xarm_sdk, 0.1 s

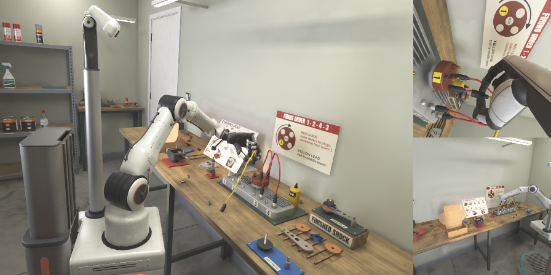R 684 312 218, 28 -83 -48, 96 25 12, 1, tips 25 50 154, 29 81 157, 9 64 88, -15 61 79, -32 60 72. Base. Camera 85 -852 681, 26 93 -27, 97 -25 8
arm.set_servo_cartesian([684.4, 312.4, 217.9, 165.6, 60.6, 92.3])
arm.set_gripper_position(9)
arm.move_thumb(25.3, 49.6, 154.1)
arm.move_index(29.0, 80.8, 156.7)
arm.move_middle(8.9, 63.9, 88.5)
arm.move_ring(-14.7, 60.8, 79.1)
arm.move_little(-31.6, 59.6, 71.9)
base.move(0.0, 0.0, 0.0)

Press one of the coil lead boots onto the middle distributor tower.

arm.set_servo_cartesian([717.5, 316.7, 198.2, 174.6, 61.2, 101.1])
arm.set_gripper_position(0)
arm.move_thumb(28.2, 66.6, 146.1)
arm.move_index(29.6, 63.3, 146.6)
arm.move_middle(9.0, 64.0, 88.5)
arm.move_ring(-14.3, 60.6, 79.0)
arm.move_little(-31.3, 59.5, 72.5)
base.move(-0.2, 0.0, 0.0)
